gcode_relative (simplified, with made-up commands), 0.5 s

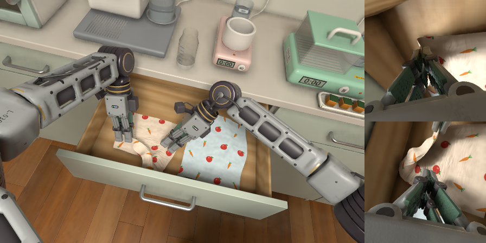R 503 322 738, -39 52 -76, 89 0 -46, 0. L 501 465 733, -45 -17 -88, 89 -1 -46, 3. Camera 188 304 1354, 55 -1 -83, 18 -98 13

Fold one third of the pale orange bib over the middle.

T1 G91 G1 X1.7 Y0.0 Z-0.2 A0.0 B0.0 C0.0 S4.1
T2 G91 G1 X1.5 Y0.0 Z-0.5 A-0.2 B0.2 C0.0 S5.7
